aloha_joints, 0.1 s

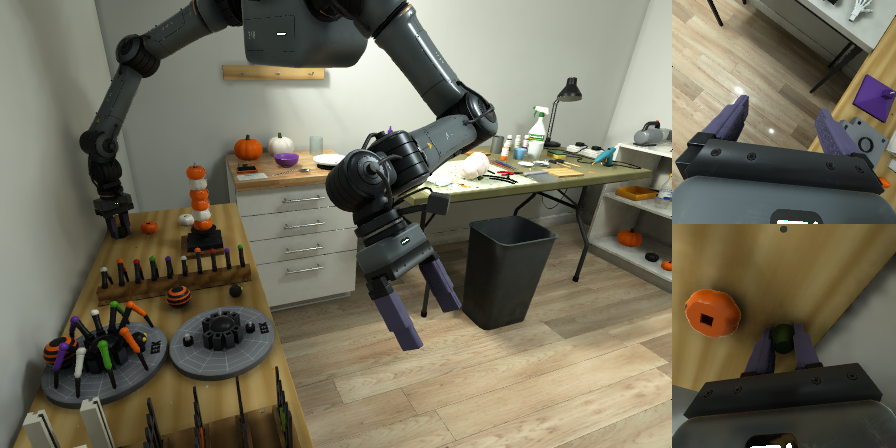R joints 60 44 -121 63 -35 1 -173, 419 -421 755, 0 0 -100, 94 34 0, 29. L joints -35 31 28 114 -13 -89 -78, 236 631 979, -9 64 -77, 99 14 0, 94. Torso joints 658. Base. Camera 592 852 1297, -59 -69 -42, -77 64 2
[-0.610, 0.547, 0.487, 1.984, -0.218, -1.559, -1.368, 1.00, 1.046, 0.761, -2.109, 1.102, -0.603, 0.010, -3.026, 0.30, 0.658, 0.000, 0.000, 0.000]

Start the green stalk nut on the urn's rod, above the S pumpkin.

[-0.611, 0.549, 0.484, 1.981, -0.217, -1.557, -1.366, 1.00, 1.050, 0.756, -2.124, 1.098, -0.594, 0.016, -3.018, 0.23, 0.660, 0.000, 0.000, 0.000]
